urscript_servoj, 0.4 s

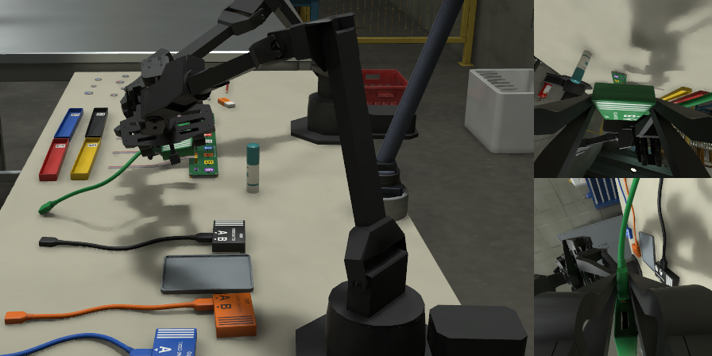R joints 37 43 75 91 69 167, 411 29 135, -29 94 -16, -17 -22 -96, 10. L joints 38 15 102 64 48 -82, 366 58 144, -5 -80 -59, 98 8 -19, 55. Camera 191 1397 618, 1 -93 -37, -100 -2 1
servoj([0.6428, 0.7467, 1.3095, 1.5850, 1.1962, 2.9130]) # right
rq_move(217) # right
servoj([0.6654, 0.2633, 1.7808, 1.1192, 0.8290, -1.4244]) # left
rq_move(44) # left

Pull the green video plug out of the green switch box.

servoj([0.6428, 0.7466, 1.3083, 1.5848, 1.1837, 2.9172]) # right
rq_move(255) # right
servoj([0.6651, 0.2638, 1.7819, 1.1218, 0.8169, -1.4138]) # left
rq_move(83) # left
